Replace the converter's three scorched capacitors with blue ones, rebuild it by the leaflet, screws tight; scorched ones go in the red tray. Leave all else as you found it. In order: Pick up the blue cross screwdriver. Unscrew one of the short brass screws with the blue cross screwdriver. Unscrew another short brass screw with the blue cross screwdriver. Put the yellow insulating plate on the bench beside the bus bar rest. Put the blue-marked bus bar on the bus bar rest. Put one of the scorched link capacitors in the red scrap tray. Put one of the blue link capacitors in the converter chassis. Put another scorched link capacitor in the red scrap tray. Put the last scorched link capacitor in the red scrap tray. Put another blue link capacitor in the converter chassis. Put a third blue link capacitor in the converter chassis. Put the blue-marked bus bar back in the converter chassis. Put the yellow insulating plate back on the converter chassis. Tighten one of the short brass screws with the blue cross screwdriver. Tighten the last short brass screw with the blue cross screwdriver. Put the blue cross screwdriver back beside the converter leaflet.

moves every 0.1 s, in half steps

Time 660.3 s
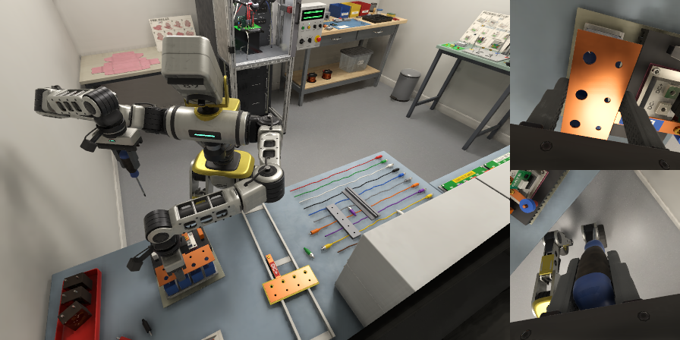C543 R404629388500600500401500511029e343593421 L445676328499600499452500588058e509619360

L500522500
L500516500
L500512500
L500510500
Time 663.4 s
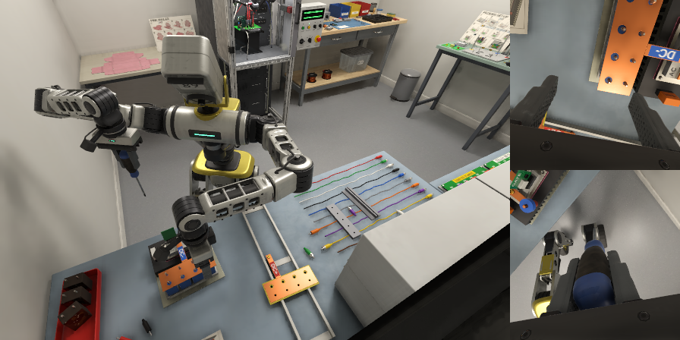C543 R404629388500600500401500511029e343593421 L467662327499600499455501589081e530612364

L607500497503504499503
L605500496
L605500496500504500500
L607500497
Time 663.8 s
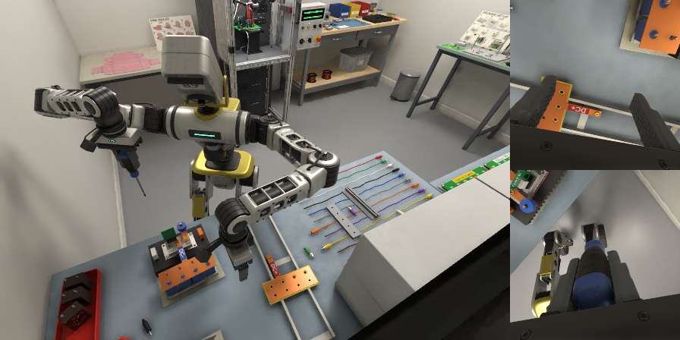C543 R404629388500600500401500511029e343593421 L490663326499600500458500591084e548614370

L605500496501504498500
L605502496501504498500e557502541
L603506496501504498503
L588520497
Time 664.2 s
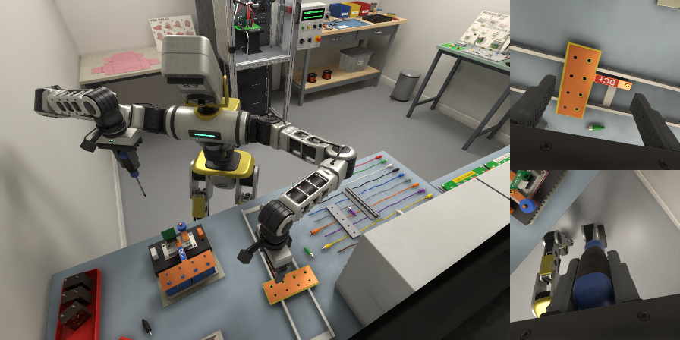C543 R404629388500600500401500511029e343593421 L514663325500600500460500592087e561615379

L569538497500502500500
L548560498500504500500
L528574500
L514564499
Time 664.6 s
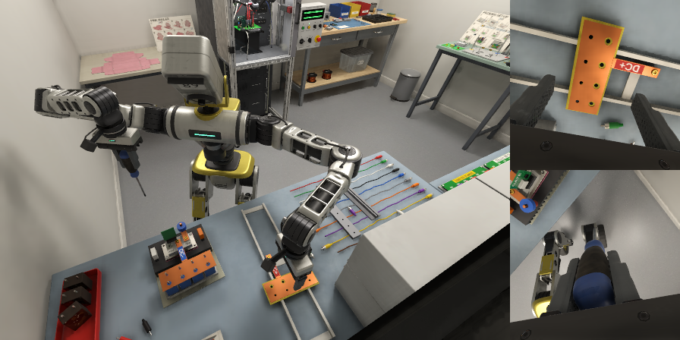C543 R404629388500600500401500511029e343593421 L525675325500600500463500593087e567621384

L505542499
L503520499498502499500
hold
L500500500500500500500
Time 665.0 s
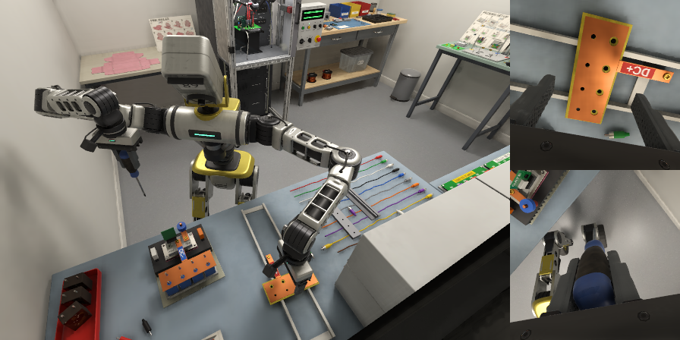C543 R404629388500600500401500511029e343593421 L526681325500600500463500593087e567623384

hold
L500502500
L507512504
L516526508
L528544512
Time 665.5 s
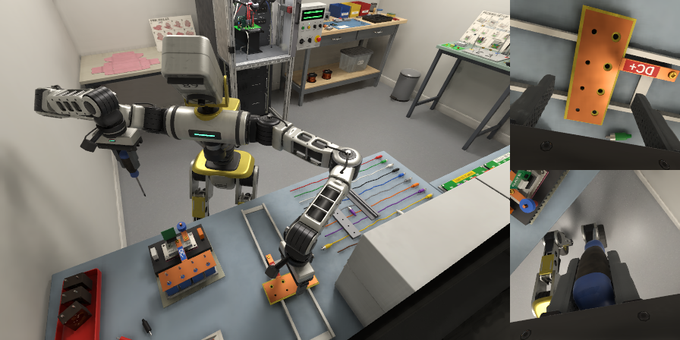C543 R404629388500600500401500511029e343593421 L528685326500600500463500593087e568624385

L536558514
L531558511
L519548507
L508534502
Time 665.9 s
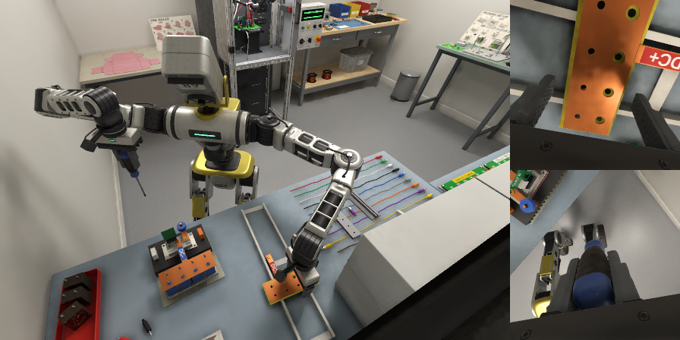C543 R404629388500600500401500511029e343593421 L534697328500600500463500593087e571628388

L502520501
L500508500
L500502500
L500500500500500500460
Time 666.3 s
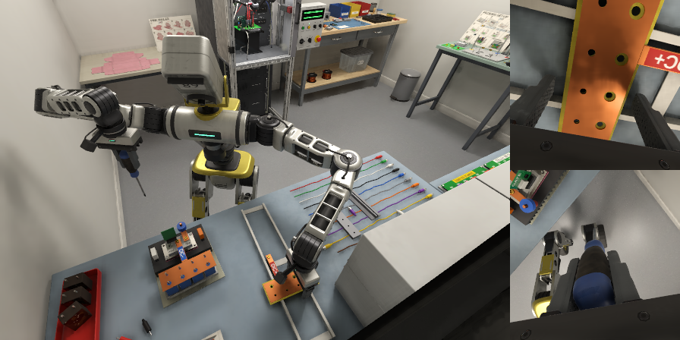C543 R404629388500600500401500511029e343593421 L534698328500600500463500593087e571629388

L500500500500500500460
L500500500500500500460
L500500500500500500490
L500500500500500500490
L500500500500500500490
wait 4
L500490500
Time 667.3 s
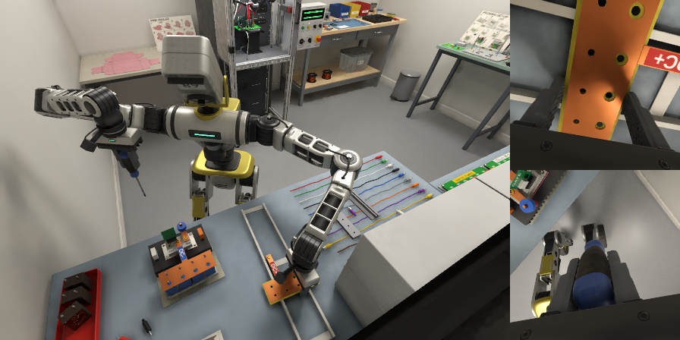C543 R404629388500600500401500511029e343593421 L534698328500600500463500593065e571629388

L500480500e501488498
L498462499e500484500
L497446501e502482504
L496426500500498500500e502480504
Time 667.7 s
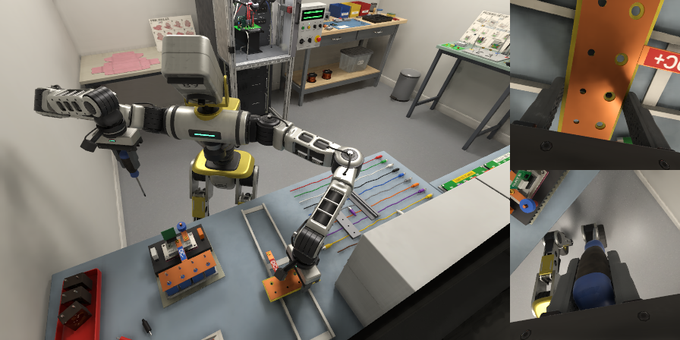C543 R404629388500600500401500511029e343593421 L534691328500600500463500593065e571626389

L488414500500496500500e498476499
L473420502e492472493
L453434504500496500500
L430458504
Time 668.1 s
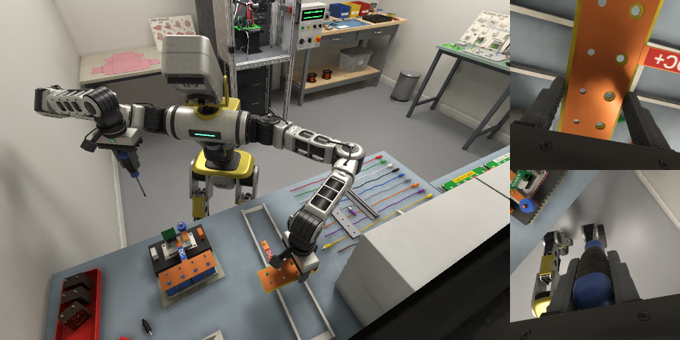C543 R404629388500600500401500511029e343593421 L528674328500600500461500592065e570620387

L409478504500496500500
L398492506
L393498508501496503500
L393500508501496503500
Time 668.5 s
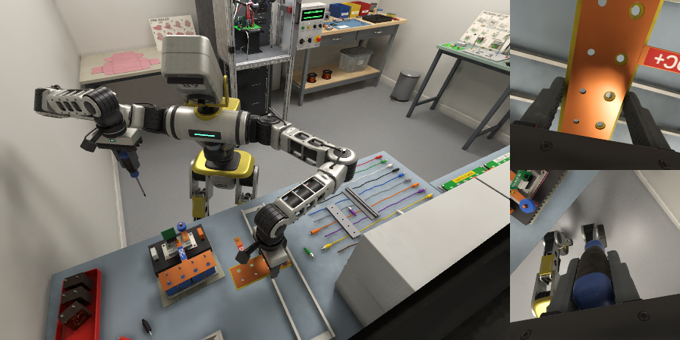C543 R404629388500600500401500511029e343593421 L506672330500600500458500591065e560618378

L393498508500496500500
L391498507e431490456
L391498507499496502500e426488460
L394498506e423492465
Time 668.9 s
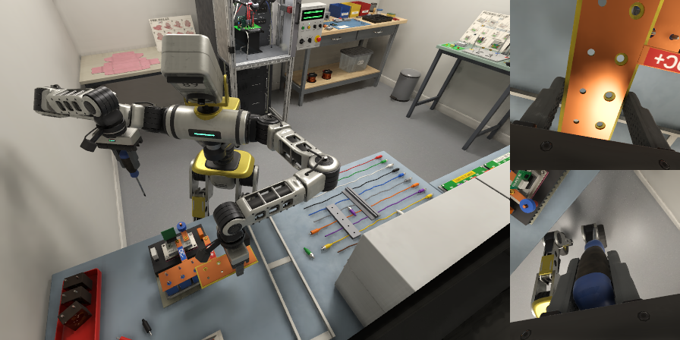C543 R404629388500600500401500511029e343593421 L483672331501600500455500589065e545616368

L395498507499496502500e416494468
L398498506
L407498507499498502500
L431498505502498501500
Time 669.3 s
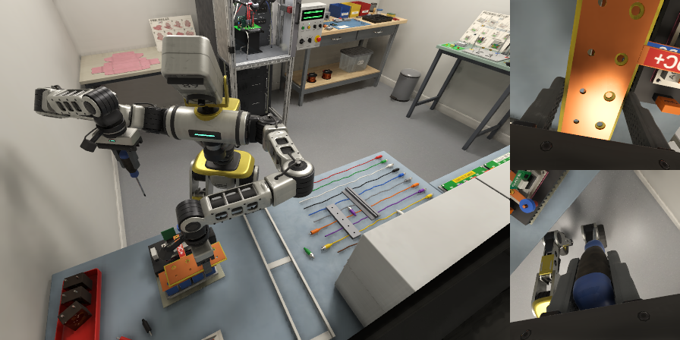C543 R404629388500600500401500511029e343593421 L460672333500600500453500588065e526615362

L456498504502498501500
L478500501
hold
L500498500499500502500
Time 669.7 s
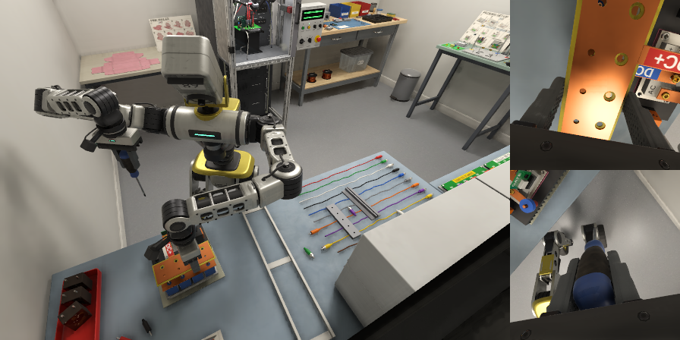C543 R404629388500600500401500511029e343593421 L454672333500600501452500588065e521616361

L502498501
hold
hold
L501510498
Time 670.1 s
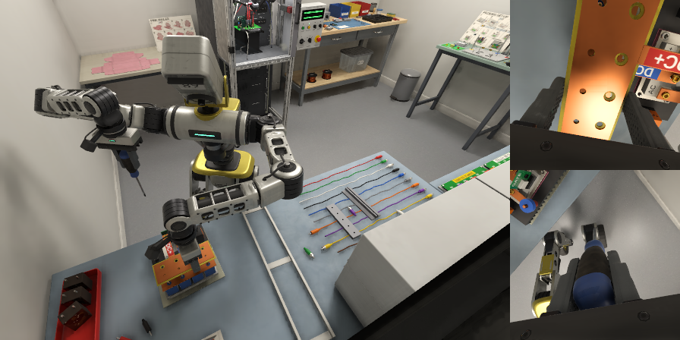C543 R404629388500600500401500511029e343593421 L454672333500600500452500588065e521616361

L499520497499500502500
L498526499
L500526500
L500526500
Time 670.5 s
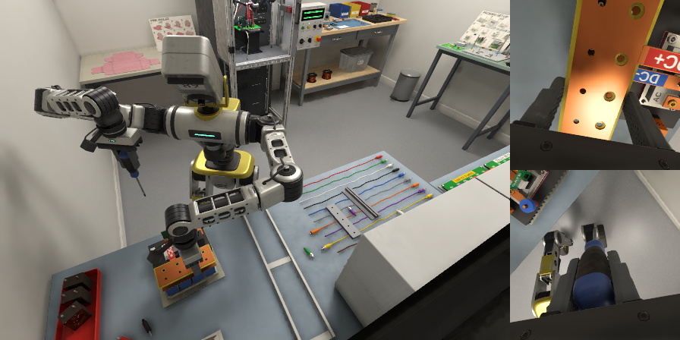C543 R404629388500600500401500511029e343593421 L454677333499600500452500588065e521618361

L500524500
L500516500
L500510500
L500508500
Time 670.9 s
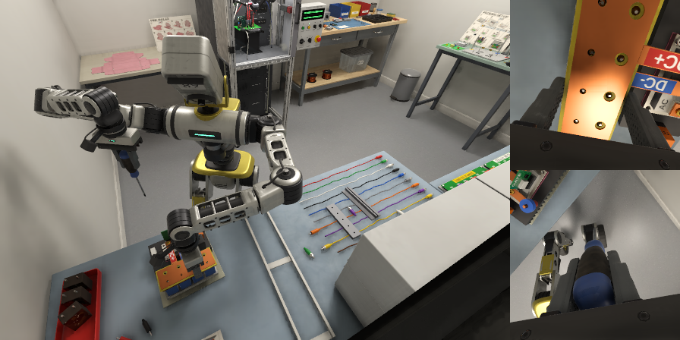C543 R404629388500600500401500511029e343593421 L454681333499600500452500588065e521621361

L500506500
L500504500
L500504500
L500506500
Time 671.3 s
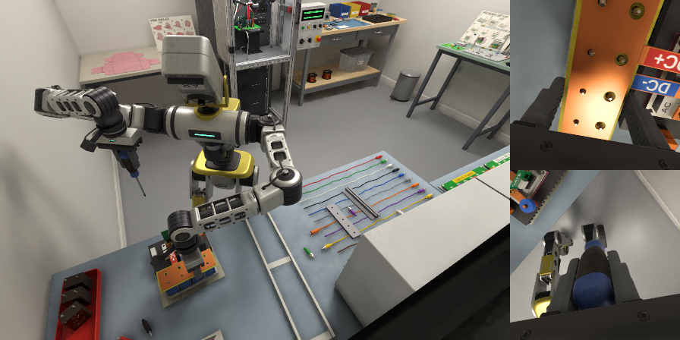C543 R404629388500600500401500511029e343593421 L454683333499600500452500588065e521621361

L500504500
hold
hold
L500500500500500500521
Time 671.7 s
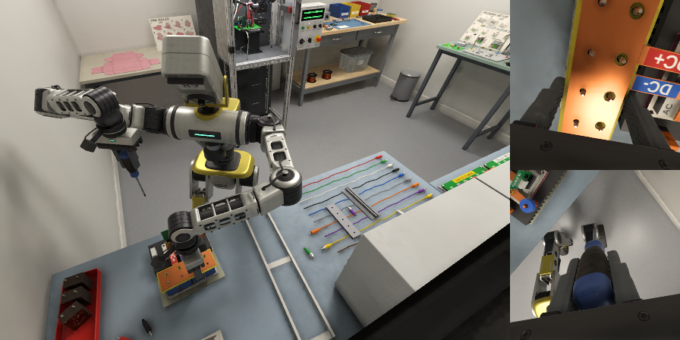C543 R404629388500600500401500511029e343593421 L454683333499600500452500588065e521622361

hold
hold
hold
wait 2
L500492500
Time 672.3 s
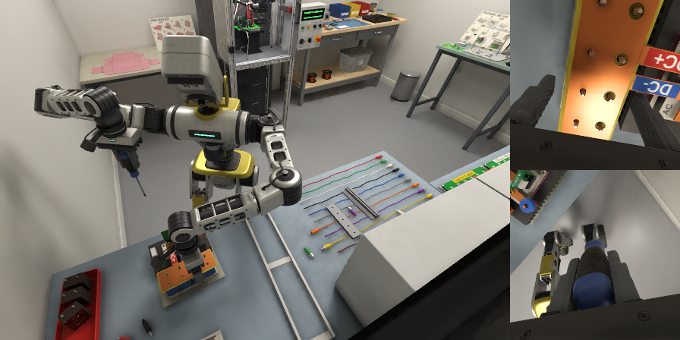C543 R404629388500600500401500511029e343593421 L454683333499600500452500588086e521622361

L498482499
L489470496
L482462491
L475462487
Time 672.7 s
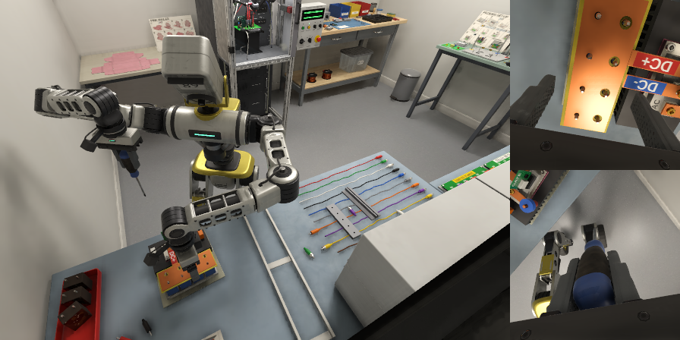C543 R404629388500600500401500511029e343593421 L452676332499600500452500588086e519619361

L470466484
L473476486
L483484490
hold
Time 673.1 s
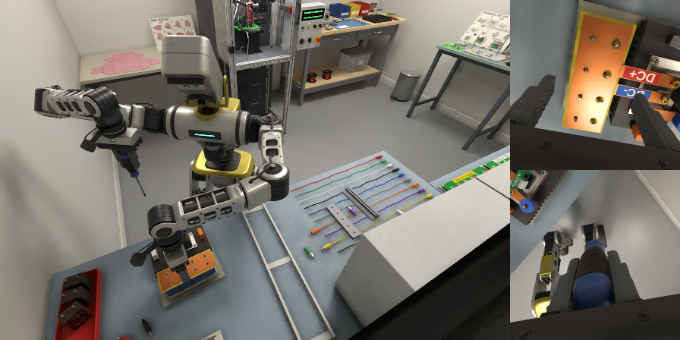C543 R404629388500600500401500511029e343593421 L447672329499600500452500588086e512617361

L498498499
hold
hold
R510492487500502500500 L513498501500498500500
R523484474500506500500 L533494503500496500500
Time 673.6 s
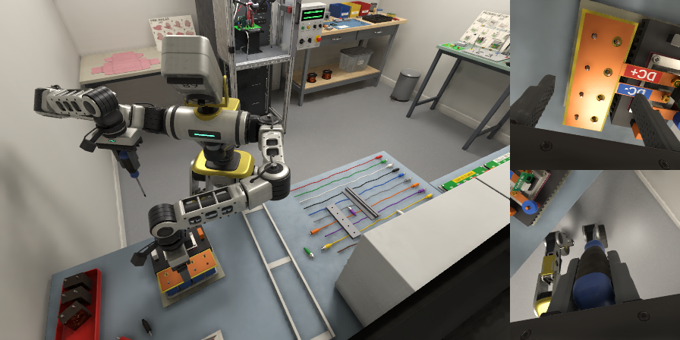C543 R405628386500600500401500512029e344593420 L449671329500600500451500587086e513617361

R541476455500510500500 L561490504500492500500
R556468438500514500500 L580486506500490500500
R565468427500516500500e571462445 L593484509500488500500
R568474422497518501500e579466447 L600484509500488500500
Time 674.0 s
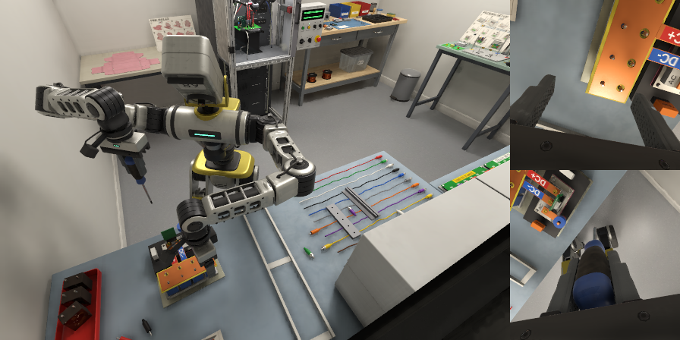C543 R418622372500600501403500523029e356586410 L467668331499600499444500583086e529615363

R569484420497518501500e581476446 L602484510501488498500
R572496420498516499500e586486447 L602484510503488499500
R570506418498516499500e587496449 L602484510503488499500
R569516420498518499500e585506451 L602484510501488498500
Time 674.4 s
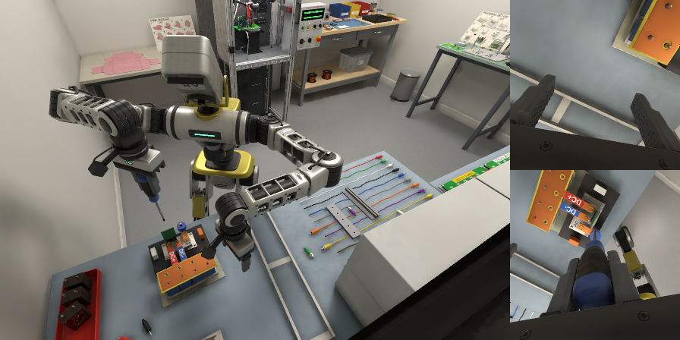C543 R433621354500600501407500536029e375583398 L489664333499600500437500578086e548614370

R563536426498518499500e579516454 L595484508501488498500
R557552432498518499500e571524459 L586486508501490498500
R553562436500516500500 L564490506501492498500
R548562443499514502500 L540494503
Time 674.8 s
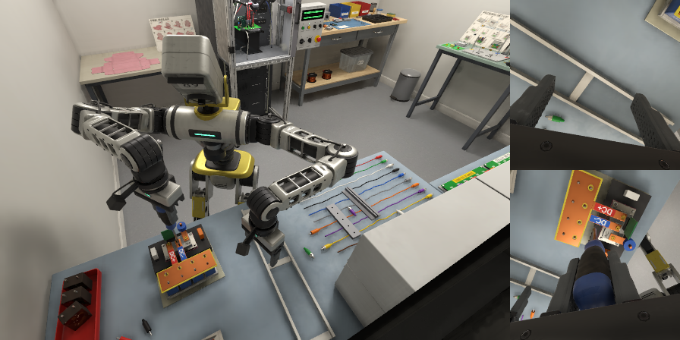C543 R446633339500600501412499547029e392588388 L506662334500600500432500573086e561614379

R536550459497512501500 L521496501500498500500
R523532474498508499500
R508514486
hold
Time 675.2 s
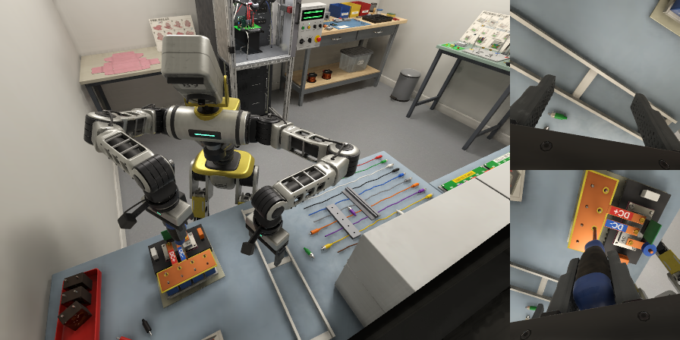C543 R450639334500600500414500552029e399593385 L507661334500600500431500573086e562615380

hold
hold
hold
R494502510500490500500
R484504523500474500500
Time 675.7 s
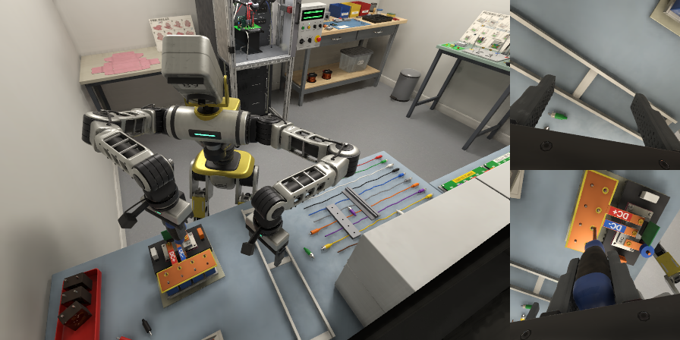C543 R449639336500600500411500546029e398593385 L507662334500600500431500573086e562615380

R470506542500454500500
R459510557500440500500
R456512562500432500500
R457512560502434501500e431502522
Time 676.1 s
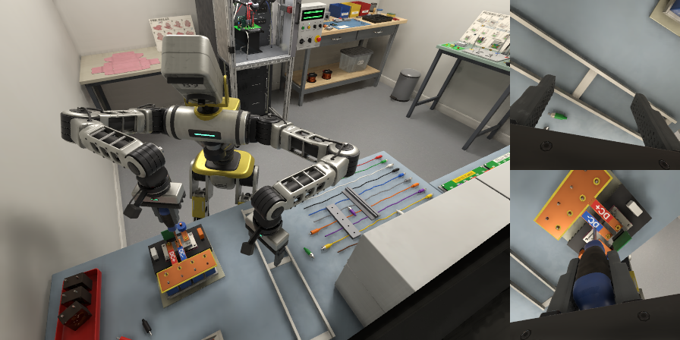C543 R440641348500600499400500502029e383592388 L507661334500600500431500573086e562615380

R467508548502448501500e449500518
R479504532502466501500
R491504515503484499500
R498502503
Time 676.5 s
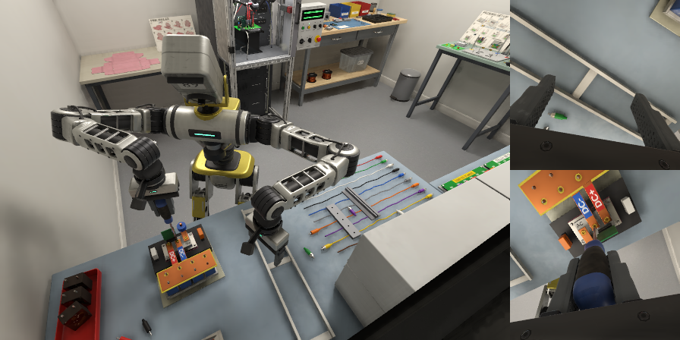C543 R436643354500600500402500481029e374593391 L507661334500600500431500573086e562615380

R500500500500500500500
R500498500
hold
R500502500
R500506500
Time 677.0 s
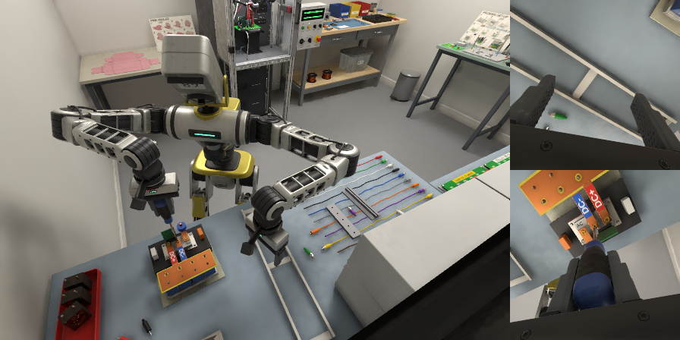C543 R436642354500600500402500481029e374593391 L507661334500600500431500573086e562615380

R500512500
R500514500
R500512500
R500508500500508500500
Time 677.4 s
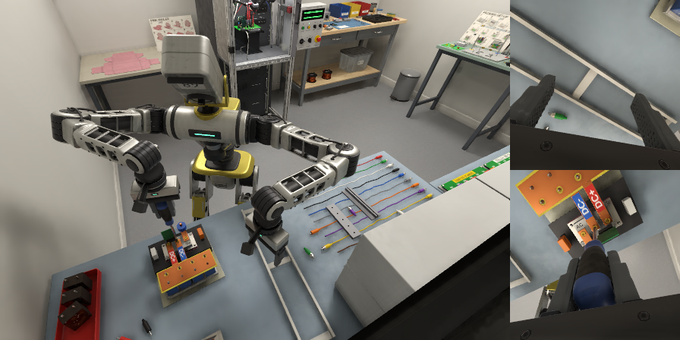C543 R436645354500600500402500481029e374594390 L507661334500600500431500573086e562615380

R502504501500548500500
R503504499500592500500e507480509
R501504498500612500500
R501504498500618500500
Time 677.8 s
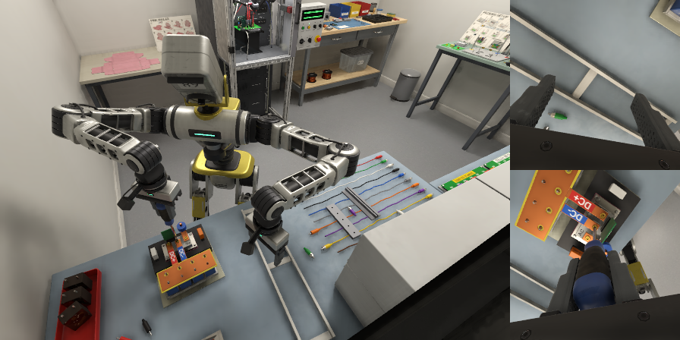C543 R437645354500600500407500537029e375591392 L507661334500600500431500573086e562615380

R501506498500618500500e511474513
R501504498498618499500
R501504498498618499500 L500500500
R501504498500618500500e515470514
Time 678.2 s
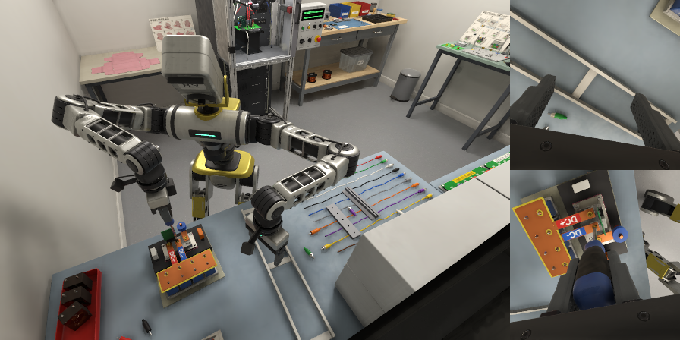C543 R437645354500600500471500596029e377585394 L507661334500600500431500573086e562615380

R501504498500618500500
R501504498499618502500
R498504499499616502500e521470520
R498504499500616500500
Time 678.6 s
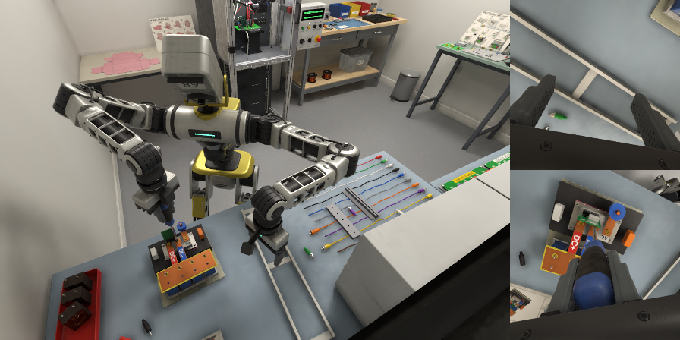C543 R437646353500600500556500583029e381579398 L507662334500600500431500573086e562615380

R498504499500618500500
R498504499499618502500e527470521
R500504500499616502500
R500504500499616502500
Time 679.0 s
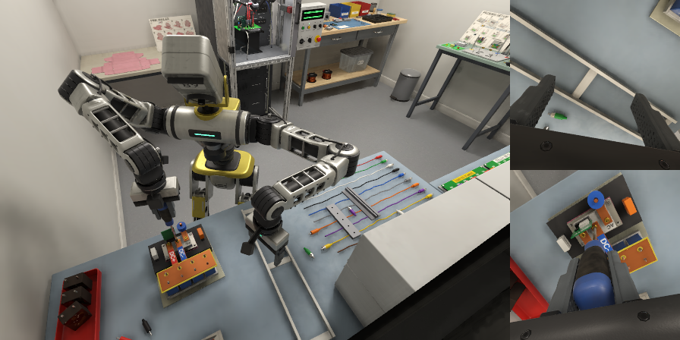C543 R436646353501600500598499520029e386573402 L507662334500600500431500573086e562615380

R498504499500618500500e519484511
R497504501500618500500e507494504
R499504502500618500500e502500501
R499504502500616500500e498502499
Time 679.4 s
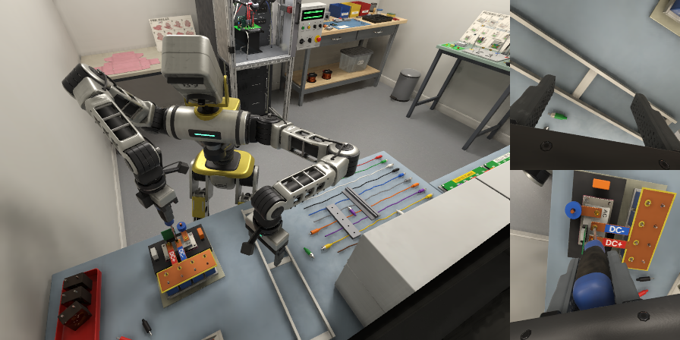C543 R436646353501600500569499428029e389571404 L507662334500600500431500573086e562615380

R500504500500616500500e503498499
R500504500500610500500e508496502
R500502500500568500500
R500502500500524500500
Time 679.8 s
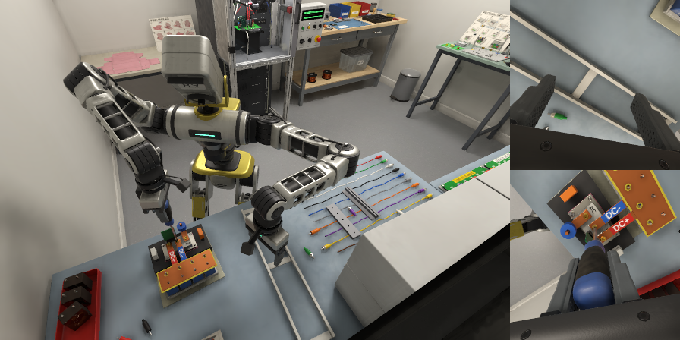C543 R436646353500600500506500400029e390570405 L507662334500600500431500573086e562615380

hold
hold
R500498500500484500500e487510490
R500492500500462500500e474520482
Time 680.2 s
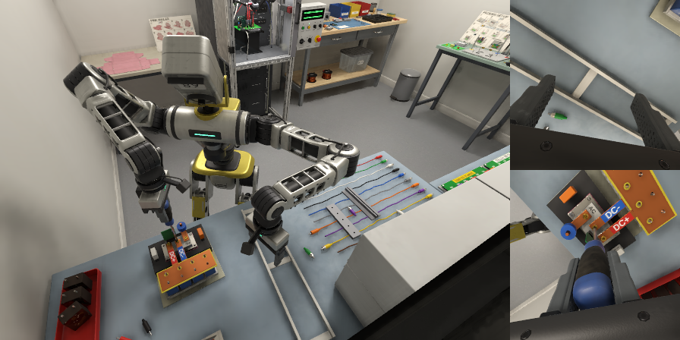C543 R436646353500600500507500400029e389570404 L507661334500600500431500573086e562615380

R501492498500428500500
R501496498500398500500
R501500498500386500500
R501500498500384500500
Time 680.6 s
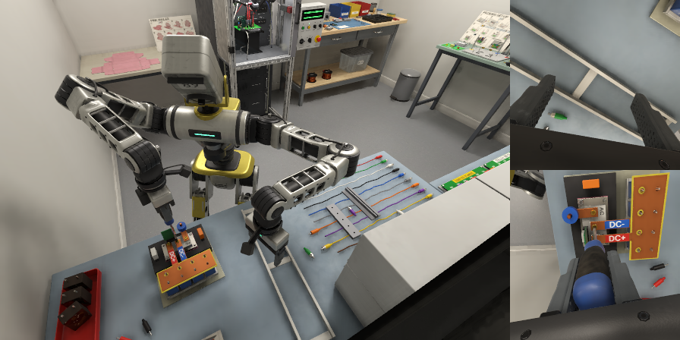C543 R436645353500600500569500427029e382577399 L507662334500600500431500573086e562615380

R500500500500382500500
R500500500500382500500
R502500501500384500500e489526484
R503500499500384500500
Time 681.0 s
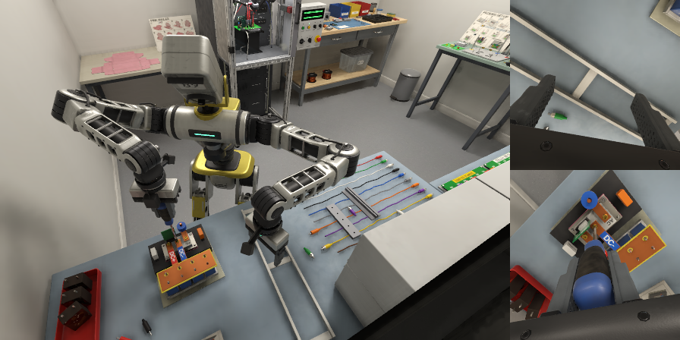C543 R436645353500600500600500508029e378583395 L507662334500600500431500573086e562615380

R500498500500382500500
R500500500500382500500
R500500500500382500500e493522489
R502500501500382500500
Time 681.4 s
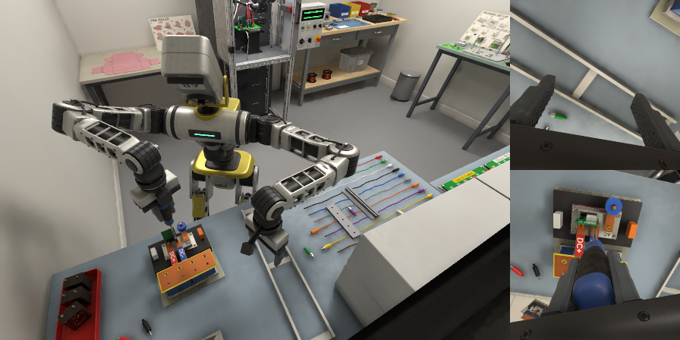C543 R437645353500600500556500583029e376589392 L507662334500600500431500573086e562615380

R502500501500382500500e496516491
R500500500500382500500
R499500502500382500500e498516492
R499500502502382501500
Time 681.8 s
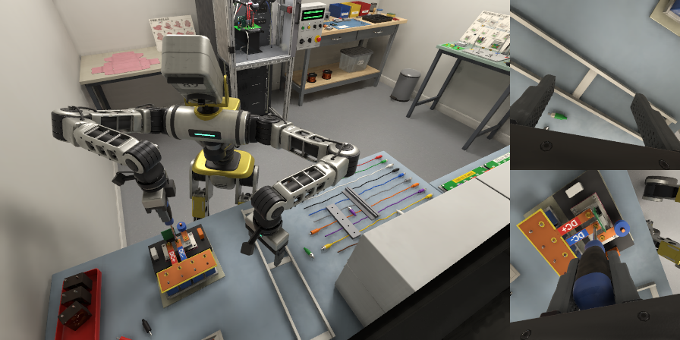C543 R437645353500600500470500595029e375593390 L507662334500600500431500573086e562615380

R500498500500382500500
R500500500500382500500
R499500502500382500500e498518492
R499500502500386500500
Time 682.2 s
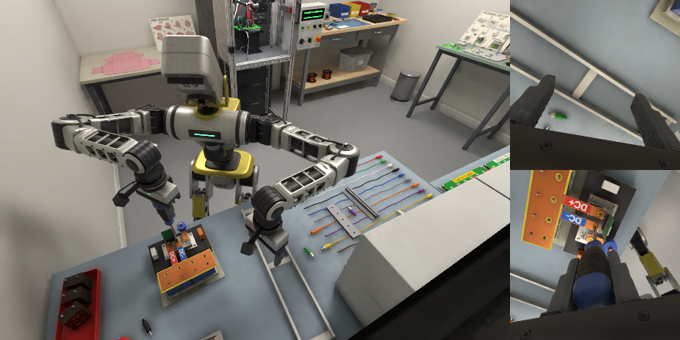C543 R437645353500600500407500536029e374598388 L507662334500600500431500573086e562615380

R500506500500404500500
R500510500500428500500
R500506500499460502500
R502502501500486500500
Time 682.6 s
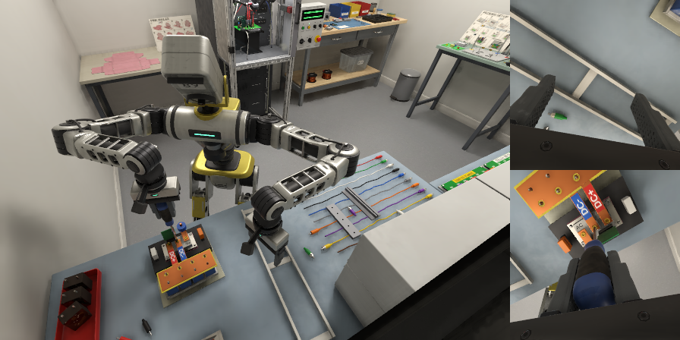C543 R436646354500600500402500482029e373602387 L507662334500600500431500573086e562615380

R500502500
R500502500500500500500
R500502500500508500500
R500502500500550500500
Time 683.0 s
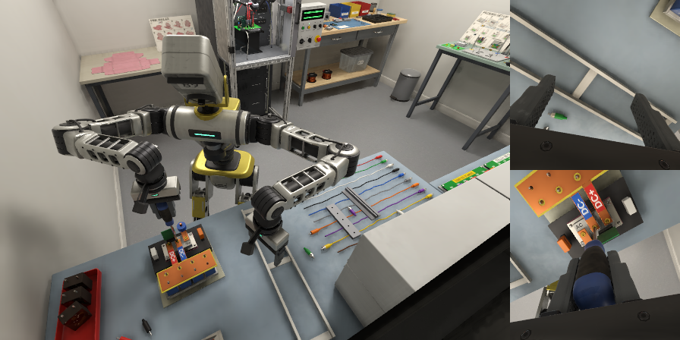C543 R436646354500600500401500483029e373602387 L507662334500600500431500573086e562615380

R500502500500594500500e499480509
R500502500500614500500
R500502500500616500500
R500502500500616500500
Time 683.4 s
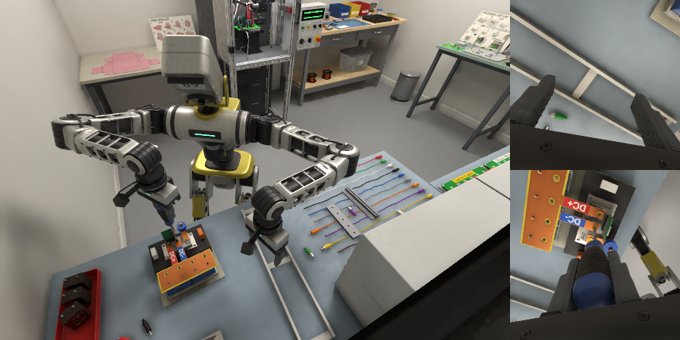C543 R437646354500600500418500558029e374598389 L507662334500600500431500573086e562615380

R501502498500616500500e505476510
R501502498500616500500
R501502498500618500500
R500502500500618500500
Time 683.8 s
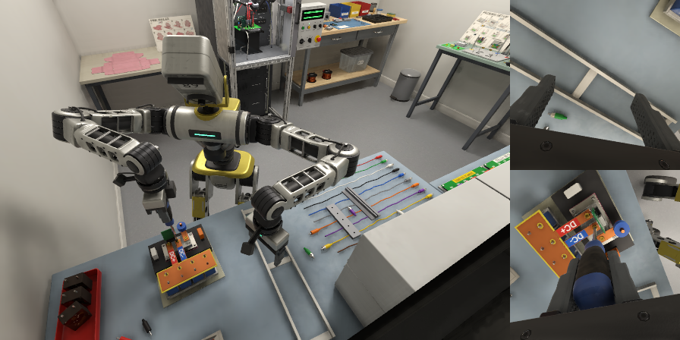C543 R437646353500600500482500598029e375593391 L507662334500600500431500573086e562615380

R500502500499616502500e509472512
R500502500499616502500
R500502500500616500500
R498502499500616500500e511472513
